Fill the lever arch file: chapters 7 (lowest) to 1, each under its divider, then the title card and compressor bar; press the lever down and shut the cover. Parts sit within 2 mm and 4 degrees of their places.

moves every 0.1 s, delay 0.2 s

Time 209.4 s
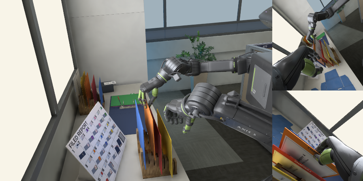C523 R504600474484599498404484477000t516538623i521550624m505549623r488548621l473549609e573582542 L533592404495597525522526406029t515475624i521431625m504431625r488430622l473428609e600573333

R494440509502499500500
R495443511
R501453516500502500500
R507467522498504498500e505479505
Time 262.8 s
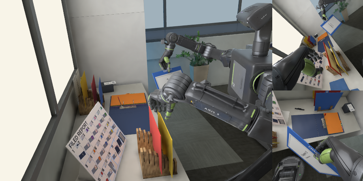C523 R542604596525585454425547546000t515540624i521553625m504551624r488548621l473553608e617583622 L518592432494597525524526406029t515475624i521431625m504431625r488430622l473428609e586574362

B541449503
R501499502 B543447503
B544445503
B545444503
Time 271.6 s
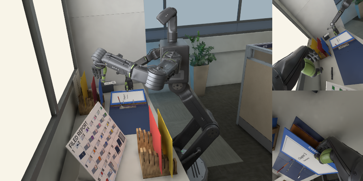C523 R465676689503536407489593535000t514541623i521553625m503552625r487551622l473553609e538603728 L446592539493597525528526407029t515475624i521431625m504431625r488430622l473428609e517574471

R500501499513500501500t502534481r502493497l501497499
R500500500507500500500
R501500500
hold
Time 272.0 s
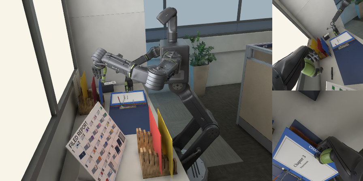C523 R465678689501555417488583555000t514541623i521553625m503553625r487552622l472557609e538601729 L446592539493597525528526407029t515475624i521431625m504431625r488430622l473428609e517574472

hold
R502500500
R503500500502501500500t501527487i499483492m501495498r501495498l501496499 L501499500
R503500500t500509497i500494498m500498500r500498499l500499500
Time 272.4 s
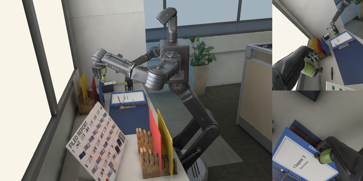C523 R465678689501555417488583554000t514541623i521553625m503553625r488552622l472557610e538601729 L446592539493597525528526407029t515475624i521431625m504431625r488430622l473428609e516574472

Rt500499500i501501500m500501500r500501500l500501500
Rt501497500i503503500m500503499r500503500l501503500
R501499500501500499500t501495500i501504500m500505499r500505500
Rt501494501i501505500m500508500r500506500l501506500
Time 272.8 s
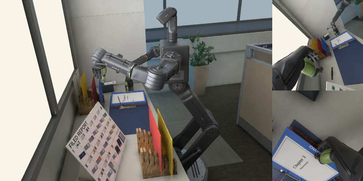C523 R466678689501556417489582556001t513539624i520556625m503554625r488554623l472559610e538601729 L446592539493597525528526407029t515475624i521431625m504431625r488430622l473428609e516574472

Rt502494501m500508501r500506499l501504499
Rt501498500i500502500m501508501r500503499
R501499504t501500500m501508502
R500494521503500500500t500501500m501509502
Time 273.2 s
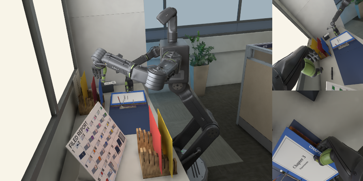C523 R466678689501556417489582556011t515533624i521561625m503557624r488560622l473563609e538601729 L446592538493597525528526407029t515475624i521431625m504431625r488430622l473428609e516574472

R498487536505500501500l500499500
R498477528506499502500m500506502
R498469509505497502500m500498500
R495465496506494504500m499495500
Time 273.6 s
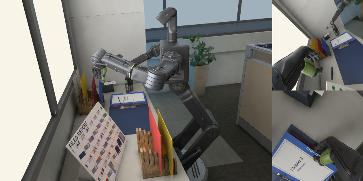C523 R465674699501561420489579560014t515533624i521561625m505565625r488561622l473563609e540597730 L445592539493597525528526407029t515475624i521431625m504431625r488430622l473428609e516574472

R492464490508490507500
R489466484510485510500
R487470480510482511500
R485472478510481512500
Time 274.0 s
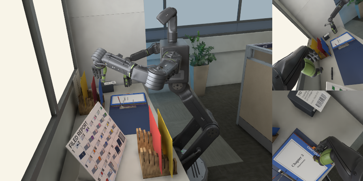C523 R462659697505571430472569567012t515533624i521561625m504561626r488561622l473563609e540592731 L446592539493597525528526407029t515475624i521431625m504431625r488430622l473428609e516574472

R484472477511480513500
R483474476511480513500
R481476474511480513500e482502495
R478477471510481514500
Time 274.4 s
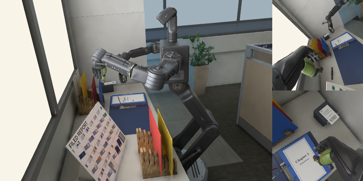C523 R455648688510583445442549564012t515533624i521561625m504561626r488561622l473563609e535593730 L446592539493597525528526407029t515475624i521431625m504431625r488430622l473428609e516574472

R475478469510481514500
R473481467511481514500
R471481466511481515500
R471481466511481515500
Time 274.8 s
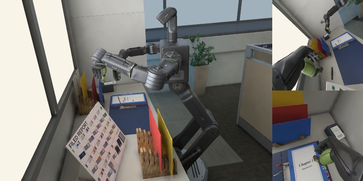C523 R445640677507592460420528552012t515533624i521561625m504561626r488561622l473563609e524596726 L446592539493597525528526407029t515475624i521431625m504431625r488430622l473428609e517574471

R472482467511481514500
R473484467511482514500
R474485468511482515500
R475486469511482515500
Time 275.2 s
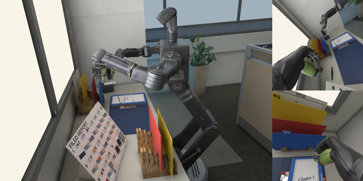C523 R430632662494598479404500526012t515533624i521561625m504561626r488561622l473563609e511599719 L446592538493597525528526407029t515475624i521431625m504431625r488430622l473428609e517574471

R476487470511482514500e479499484
R479489472510484513500e481498485
R482490477509487511500
R488493484506490508500
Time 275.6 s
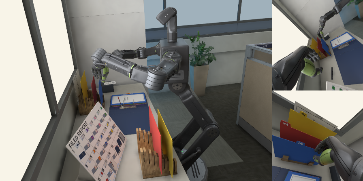C523 R420627651480598491402480502012t515533624i521561625m504561626r488561622l473563609e502599712 L446592538493597525528526407029t515475624i521431625m504431625r488430622l473428609e517574471

R493495491504493506500
R497497497
hold
hold
